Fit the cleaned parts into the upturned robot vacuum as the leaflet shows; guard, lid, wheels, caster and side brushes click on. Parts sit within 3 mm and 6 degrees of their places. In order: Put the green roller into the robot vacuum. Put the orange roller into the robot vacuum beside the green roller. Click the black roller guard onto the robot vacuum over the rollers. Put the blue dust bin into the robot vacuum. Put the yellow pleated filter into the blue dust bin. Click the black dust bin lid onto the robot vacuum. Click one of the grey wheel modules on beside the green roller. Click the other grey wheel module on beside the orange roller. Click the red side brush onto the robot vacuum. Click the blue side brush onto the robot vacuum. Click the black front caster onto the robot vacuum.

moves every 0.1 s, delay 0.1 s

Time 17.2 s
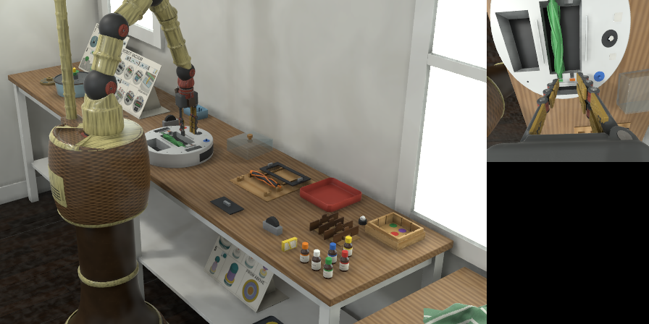C524 R441807999500600500582500557048e411644971

R542494465499501499500
R542495465
R542497465500501499500
R543498465
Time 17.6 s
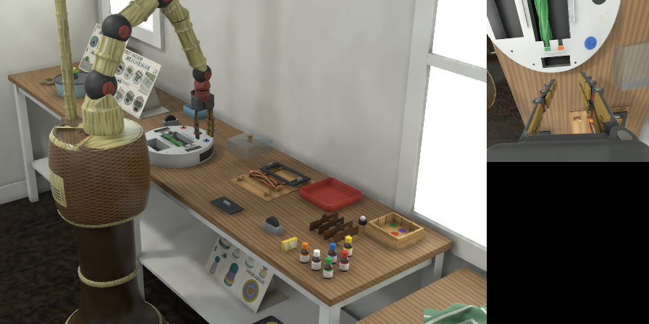C524 R460806994500600500582500557051e420645961

R543500465
R542501465
R542503465
R542504465499499499500
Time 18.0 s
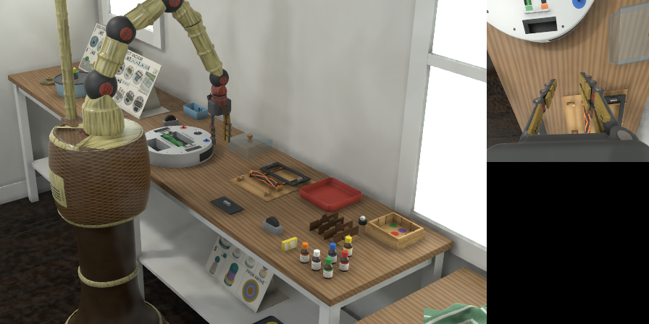C524 R478806980500600501583500556051e430648952

R542506465
R542507466499498499500
R541508466499498499500
R541509466499498499500
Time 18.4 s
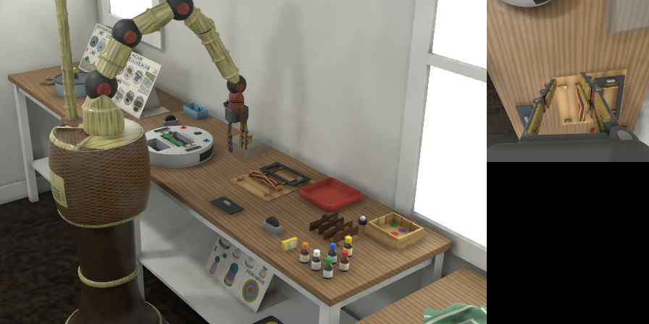C524 R497809966499600500582500558051e441655944

R541510467500497499500
R540511468500497499500
R536510470499497499500
R531508474499497499500
